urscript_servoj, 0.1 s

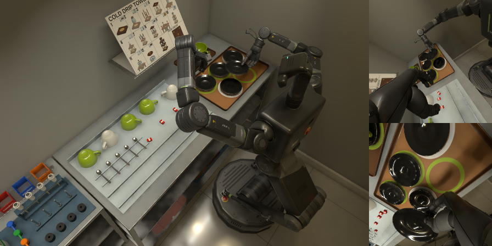R joints 72 63 -61 82 -63 90 -79, 479 -281 150, -12 96 -24, 3 -24 -97, 0, tips 17 38 124, 23 53 125, 6 52 125, -12 47 121, -28 49 110. L joints -34 137 68 85 143 -83 -36, 429 178 411, -2 12 -99, -20 97 12, 51, tips 15 -14 124, 24 -80 125, 6 -80 125, -10 -40 66, -22 -39 60. Torso joints 245. Base. Camera -204 837 1284, 43 -39 -81, -67 -74 0
servoj([1.2561, 1.1053, -1.0670, 1.4386, -1.0966, 1.5645, -1.3794]) # right
rq_move(255) # right
set_thumb([0.017, 0.038, 0.124]) # right
set_index([0.023, 0.053, 0.125]) # right
set_middle([0.006, 0.052, 0.125]) # right
set_ring([-0.012, 0.047, 0.121]) # right
set_little([-0.028, 0.049, 0.110]) # right
servoj([-0.5890, 2.3936, 1.1805, 1.4869, 2.4970, -1.4520, -0.6280]) # left
rq_move(118) # left
set_thumb([0.015, -0.014, 0.124]) # left
set_index([0.024, -0.080, 0.125]) # left
set_middle([0.006, -0.080, 0.125]) # left
set_ring([-0.010, -0.040, 0.066]) # left
set_little([-0.022, -0.039, 0.060]) # left
set_torso([0.245])
set_base([0.000, 0.000, 0.0000])

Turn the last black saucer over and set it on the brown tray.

servoj([1.3104, 1.1007, -1.0910, 1.3251, -1.2318, 1.6543, -1.4726]) # right
set_thumb([0.016, 0.070, 0.109]) # right
set_index([0.019, 0.033, 0.116]) # right
set_middle([0.005, 0.042, 0.120]) # right
set_ring([-0.011, 0.045, 0.120]) # right
servoj([-0.5882, 2.3936, 1.1809, 1.4867, 2.4977, -1.4531, -0.6274]) # left
set_index([0.023, -0.081, 0.126]) # left
set_ring([-0.010, -0.040, 0.065]) # left
set_little([-0.021, -0.039, 0.060]) # left
